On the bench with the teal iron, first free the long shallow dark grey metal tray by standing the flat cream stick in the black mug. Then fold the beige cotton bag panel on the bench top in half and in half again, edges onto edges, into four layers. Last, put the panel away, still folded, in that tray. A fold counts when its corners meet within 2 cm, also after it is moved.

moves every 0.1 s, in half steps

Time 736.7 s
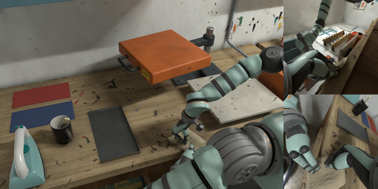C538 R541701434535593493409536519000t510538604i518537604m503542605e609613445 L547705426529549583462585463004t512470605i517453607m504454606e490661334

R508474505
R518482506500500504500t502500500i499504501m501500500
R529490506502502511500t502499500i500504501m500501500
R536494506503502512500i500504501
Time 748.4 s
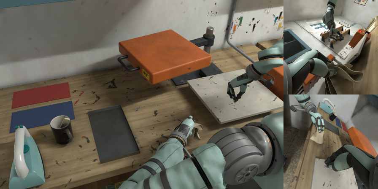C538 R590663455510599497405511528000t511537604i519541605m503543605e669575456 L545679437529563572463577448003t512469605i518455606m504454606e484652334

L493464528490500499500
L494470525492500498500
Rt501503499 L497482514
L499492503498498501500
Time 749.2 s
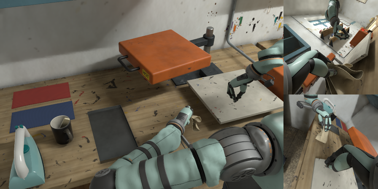C538 R590663455510599497405511528000t511537603i519541605m503543605e669575456 L543673442529567568463574443003t512469605i518455606m504454606e478642343

hold
hold
hold
hold
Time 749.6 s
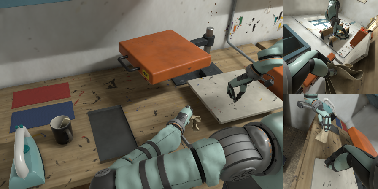C538 R590663455510599497405511528000t511537603i519541605m503543605e669575456 L543674442529567568463574443003t512470605i518455606m504454606e478642343

Ri500499499
hold
hold
hold
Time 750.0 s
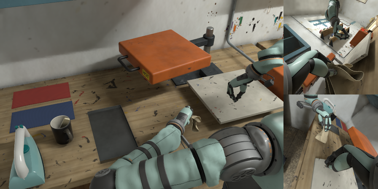C538 R590663455510599497405511528000t511537603i519541605m503543605e669575456 L543674442529567568463574443003t512469605i518455606m504454606e478642343

hold
hold
L486482508497494499500
L470466516493486500500
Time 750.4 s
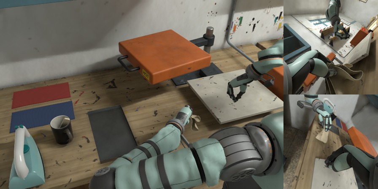C538 R590663455510599497405511528000t511537603i519541605m503543605e669575456 L542672443528568568464573442003t512470605i518455606m504454606e478640344

L458460519492482498500
L450462519492478498500
L445470513496474500500
L441478508497472499500
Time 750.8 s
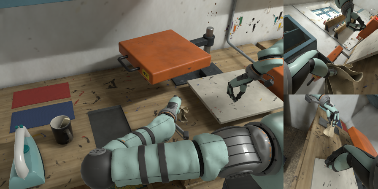C538 R590663455510599496405511528000t511537603i519541605m503543605e669575456 L530665447517571568476570433003t512470605i518455606m504454606e475626346

L439486504497470499500
L437490504498470501500
L437492504500470500500
L437492504500468500500
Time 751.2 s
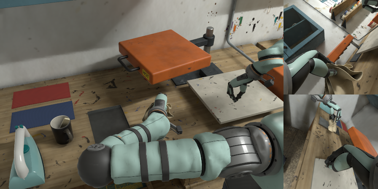C538 R590663455510599497405511528000t511537603i519541605m503543605e669575456 L515663448502572569492569428003t512470605i518455606m504454606e475620344

L436492502498468501500
L438492503498470501500
L438492503500470500500
L437494504500468500500
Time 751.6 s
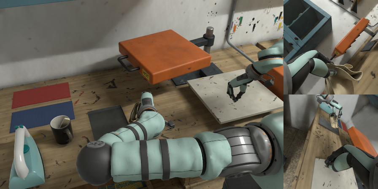C538 R590663455510599497405511528000t511537603i519541605m503543605e669575456 L500662449486573567509568428003t512470605i518455606m504454606e475617343

L437496504500470500500
L436498502498470501500
L434500503498470501500
L434502503500472500500
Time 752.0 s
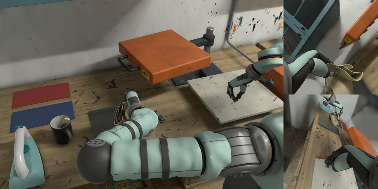C538 R590663455510599497405511528000t511537603i519541605m503543605e669575456 L484663450472574561526568431003t512470605i518455606m504454606e474617344

L434504503500474500500
L431506502500474500500
L431506502501472502500
L434508503501474502500
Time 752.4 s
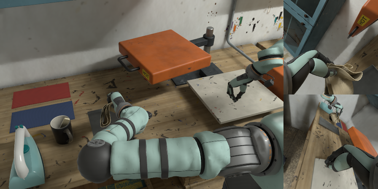C538 R590663455510599497405511528000t511537603i519541605m503543605e669575456 L470664451462574556538567437002t511470605i518455606m504454606e474620346

L443506502500478500500
L454504502500482500500
L476500499499488503500
hold
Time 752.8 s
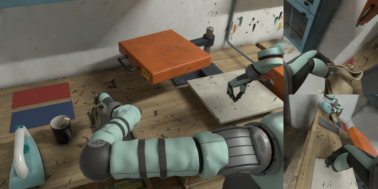C538 R590663455510599497405511528000t511537603i519541605m503543605e669575456 L457666451453574548548568444002t511470605i518455606m504454606e474622349

L503496498
hold
hold
hold
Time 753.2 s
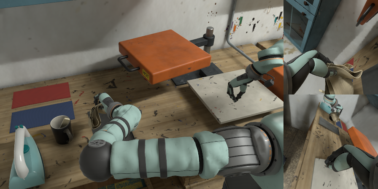C538 R590663455510599497405511528000t511537603i519541605m503543605e669575456 L457666451452573548548568444002t511470605i518455606m504454606e474623349

hold
hold
hold
hold
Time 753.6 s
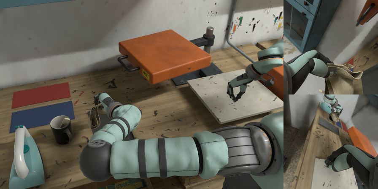C538 R590663455510599497405511528000t511537603i519541605m503543605e669575456 L457667451452573548548568444002t511470605i518455606m504454606e474623349

hold
hold
hold
hold
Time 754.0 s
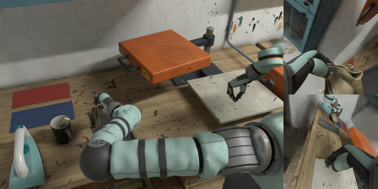C538 R590663455510599497405511528000t511537603i519541605m503543605e669575456 L457667451452573548548568444002t511470605i518455606m504454606e474623349

hold
hold
hold
hold
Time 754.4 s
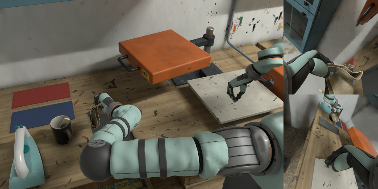C538 R590663455510599497405511528000t511537603i519541605m503543605e669575456 L457667451452573548548568444002t511470605i518455606m504454606e474623349

hold
hold
hold
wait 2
L507516496
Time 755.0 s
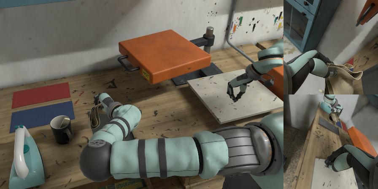C538 R590663455510599497405511528000t511537603i519541605m503543605e669575456 L457667451452573548548568444002t511470605i518455606m504454606e474623349

L515536493500498500500
L518542491
L518544491500498500500
L520540490501498502500
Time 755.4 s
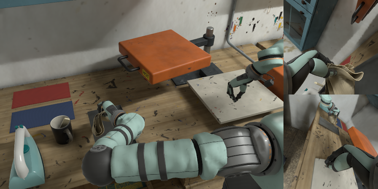C538 R590663455510599497405511528000t511537603i519541605m503543605e669575456 L459675450452574548548568444002t511470605i518455606m504454606e475629350

L522534489501498502500
L523530491501498502500
L523526491501498502500
L523524491
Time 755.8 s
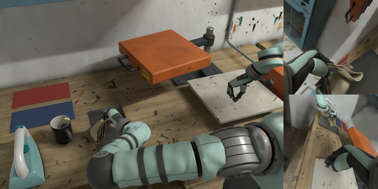C538 R590663455510599497405511528000t511537603i519541605m503543605e669575456 L464684448450573547548569446002t511470605i518455606m504454606e476635350

L523524491
L521522492499498503500
L521520492
L518520491501500502500
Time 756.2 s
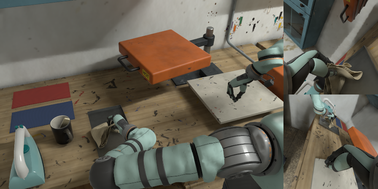C538 R590663455510599497405511528000t511537603i519541605m503543605e669575456 L468690446449572547548569446002t511470605i518455606m504454606e477640351

L518518491
L511508495
L506500499
hold
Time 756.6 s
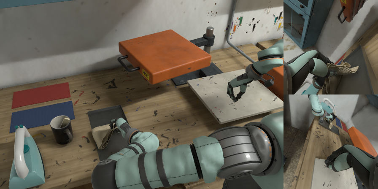C538 R590663455510599497405511528000t511537603i519541605m503543605e669575456 L470693445449572547548569446002t511470605i518455606m504454606e478643351

hold
L508504498
L511512495
L512516493501498502500
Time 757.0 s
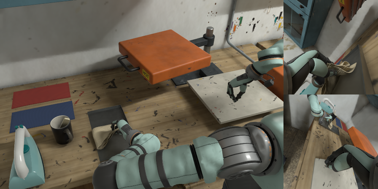C538 R590663455510599497405511528000t511537603i519541605m503543605e669575456 L472695445449572547548570446002t511470605i518455606m504454606e479644351

L513516494
L515516493
L515514493500498500500
L514512496
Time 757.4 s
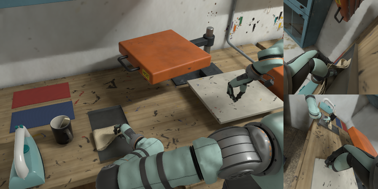C538 R590663455510599497405511528000t511537603i519541605m503543605e669575456 L474699444448571547548570447003t511470605i518455606m504454606e480648351

L514512496
L516510495
L517506497
Ri499499500 L517504497
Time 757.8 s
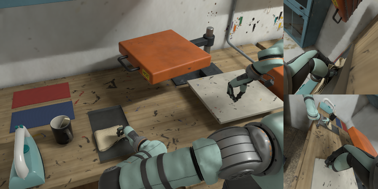C538 R590663455510599497405511528000t511537603i519541605m503543605e669575456 L477702443448571547548570447004t512471606i518455606m504455606e482651352

Rt501503500 L516502495
hold
L504498500
hold
Rt501503499
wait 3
L502496499
Lt502490497i499506498m500502499
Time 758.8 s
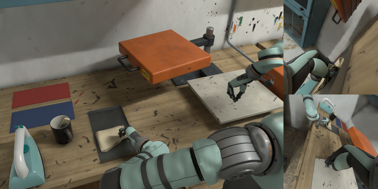C538 R590663455510599497405511528000t510537604i519541605m503543605e669575456 L479702443448571547548570447004t512471606i518455606m504455606e482652352

L502496499t501498498i499498499m500496499
Ri500499500 L502494499t501504498i499491499m500492499
Lt501505499i500488500m500491500
Li500491499
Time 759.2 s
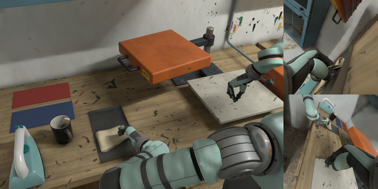C538 R590663455510599497405511528000t511537604i519542605m503543605e669575456 L479702443448571547548570447013t512474604i518448606m504448605e482652352

Rt501501499 L505496492i500496499m500497500
Rt501500500i501500500m500499500 L509494485t500501500i500500499
Ri501500500 L512494481i500501500
Rt501502500i500500499 L510494482
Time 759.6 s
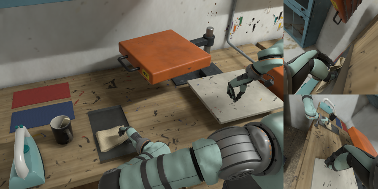C538 R590663455510599497405511528000t511536604i520541605m503543605e669575456 L480701440448572547548570447019t513476604i518445605m504445605e482651350

Rt500502500 L510494482
Rt500501499 L512494481
Ri500502501 L512492481
L512488481
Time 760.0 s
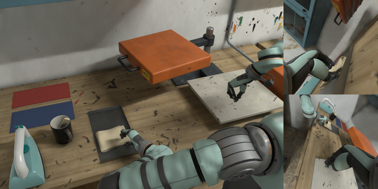C538 R590663455510599497405511528000t510536604i519540605m503543606e669575456 L482700436448571547548570447018t513476604i518446605m504445605e481650347

Rt501502499i500501500 L509478480
Rt501503499m501498499 L507466481
L507460484
L504462488
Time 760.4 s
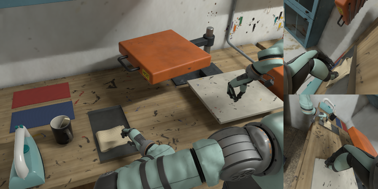C538 R590663455510599497405511528000t510536604i519540605m503543605e669575456 L484694433448572547548570447018t513476604i518446605m504445605e480646344

L502476492
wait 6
Ri501501500
hold
hold
hold
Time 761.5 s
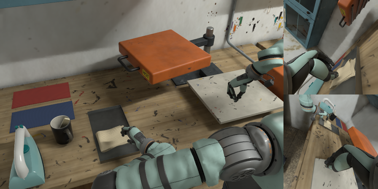C538 R590663455510599497405511528000t510536604i519539604m504543605e669575456 L484692432448571547548570447018t513476604i518446605m504445605e479644344

Rt500503499
Ri500502500
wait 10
Ri501502500
hold
hold
hold
Rt500502499
hold
hold
Rt500503499
L501496502497500502500t500505500i500495500m500495500
L500496507489502502500t500507500i500493500m500494500
L499496510483504503500
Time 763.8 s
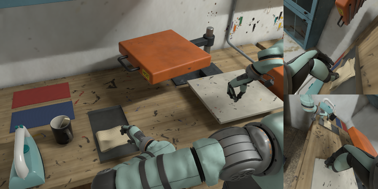C538 R590663455510599497405511528000t510536604i519539604m504543605e669575456 L483692433448573544547568444026t513480604i518442605m504441605e479644344

L498496513480504503500t500503500
L499498514479504504500
L499498514477504505500
L499498514477504505500
